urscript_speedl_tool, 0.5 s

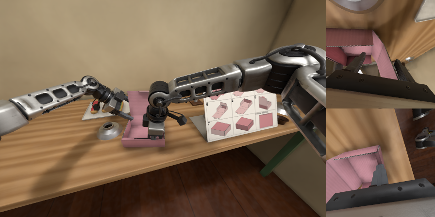R -38 345 309, -14 98 15, 1 15 -99, 0. L -156 319 456, 64 73 24, 0 -31 95, 83. Base. Camera 414, 0 56 83, 100 0 0

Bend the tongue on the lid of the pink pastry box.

speedl(in_tool([0.000, -0.001, 0.000, 0.00, 0.00, 0.00]), a=5) # right
rq_move(255) # right
speedl(in_tool([0.031, 0.037, -0.058, 0.15, 0.00, -0.10]), a=5) # left
rq_move(44) # left
set_base([0.000, 0.000, 0.000])
